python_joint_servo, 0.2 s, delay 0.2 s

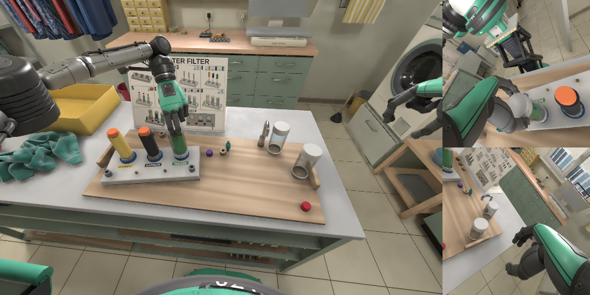R joints 85 89 -71 107 102 -63 -14, 458 -376 1131, 2 1 -100, 86 50 2, 44, tips 15 17 124, 24 76 125, 7 76 126, -10 40 66, -21 39 60. L joints 94 33 -99 56 126 -107 -126, 496 215 1034, 0 -2 -100, 88 47 -1, 52, tips 20 -11 124, 24 -78 125, 6 -79 125, -10 -43 56, -22 -42 51. Torso joints 334. Base. Head 7 45. Camera 99 10 1390, 67 9 -74, 12 -99 -1
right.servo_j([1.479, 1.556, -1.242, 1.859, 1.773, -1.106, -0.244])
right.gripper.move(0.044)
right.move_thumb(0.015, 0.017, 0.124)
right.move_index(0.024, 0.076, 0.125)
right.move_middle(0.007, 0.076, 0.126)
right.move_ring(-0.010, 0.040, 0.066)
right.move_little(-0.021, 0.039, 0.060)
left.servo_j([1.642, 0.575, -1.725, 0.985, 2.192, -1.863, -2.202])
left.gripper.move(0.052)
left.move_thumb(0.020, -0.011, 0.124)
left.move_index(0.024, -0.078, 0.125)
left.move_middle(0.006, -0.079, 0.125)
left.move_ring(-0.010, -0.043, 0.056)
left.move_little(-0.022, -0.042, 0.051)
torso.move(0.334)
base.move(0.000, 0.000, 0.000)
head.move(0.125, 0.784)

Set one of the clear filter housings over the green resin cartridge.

right.servo_j([1.479, 1.556, -1.242, 1.858, 1.774, -1.106, -0.245])
right.gripper.move(0.045)
right.move_thumb(0.015, 0.016, 0.124)
right.move_middle(0.006, 0.076, 0.126)
right.move_little(-0.022, 0.039, 0.060)
left.servo_j([1.644, 0.570, -1.729, 0.984, 2.185, -1.862, -2.197])
left.gripper.move(0.059)
left.move_thumb(0.017, -0.007, 0.124)
left.move_index(0.023, -0.084, 0.125)
left.move_middle(0.006, -0.084, 0.125)
left.move_ring(-0.010, -0.043, 0.057)
left.move_little(-0.022, -0.042, 0.052)
